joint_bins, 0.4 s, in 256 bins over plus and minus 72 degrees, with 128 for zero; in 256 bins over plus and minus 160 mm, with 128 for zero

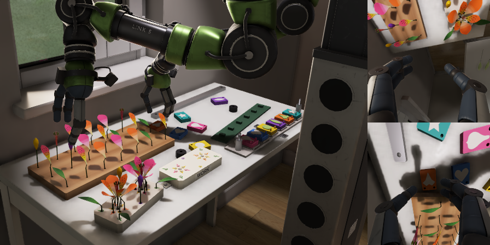R joints -29 5 70 -23 -40 -144, 493 -27 62, 0 0 -100, -100 -10 0, 46, tips 0 -32 146, 12 31 147, -12 31 147. L joints 30 -14 117 -32 -112 -56, 317 422 221, 24 14 -96, -92 35 -18, 64, tips 0 41 146, 12 -40 147, -12 -40 147. Torso joints 789. Base. Camera -373 859 608, 59 -69 -43, -75 -66 4

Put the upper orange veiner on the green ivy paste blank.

128 129 123 126 131 130 94 128 128 128 128 128 128 128 128 128 128 128 128 128 128 128 130 128 128 128 128 128 128 128 128 128 128 128 128 128
